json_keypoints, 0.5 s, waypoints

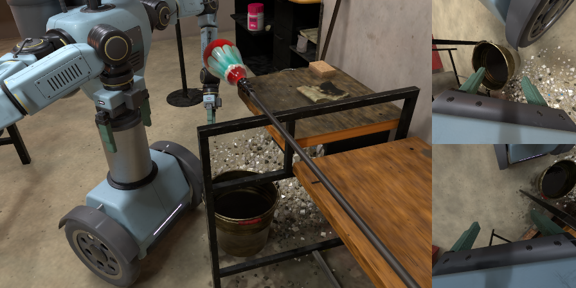R 330 -268 799, 0 0 -100, 0 100 0, 110. L 161 340 441, 27 -50 -82, -33 76 -57, 79. Camera 872 -758 1230, -44 70 -56, 86 50 -6
{"right": {"points": [330.3, -267.5, 919.4, 330.3, -332.6, 799.5, 330.2, -202.6, 799.4]}, "left": {"points": [128.5, 399.3, 539.9, 144.8, 377.1, 413.1, 177.4, 302.2, 469.0]}}

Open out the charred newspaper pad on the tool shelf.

{"right": {"points": [330.3, -267.7, 919.5, 330.3, -332.8, 799.6, 330.1, -202.8, 799.5]}, "left": {"points": [109.6, 487.4, 606.7, 132.3, 502.6, 479.8, 158.6, 412.9, 512.4]}}
